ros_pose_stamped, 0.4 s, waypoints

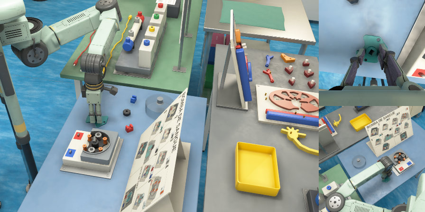R 381 -277 27, 0 0 -100, -49 -87 0, 38. Base. Camera 41 -1254 975, 41 63 -66, 86 -50 6
pose: {position: {x: 0.3807, y: -0.2771, z: 0.0275}, orientation: {x: 0.968, y: -0.252, z: 0.000, w: 0.000}}
gripper: {position: 0.0379}
base: {forward: 0.0000, left: 0.0000, turn_left: 0.000}

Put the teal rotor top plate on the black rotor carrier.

pose: {position: {x: 0.3805, y: -0.2770, z: 0.0247}, orientation: {x: 0.968, y: -0.252, z: -0.001, w: 0.001}}
gripper: {position: 0.0000}
base: {forward: -0.0002, left: 0.0001, turn_left: 0.000}
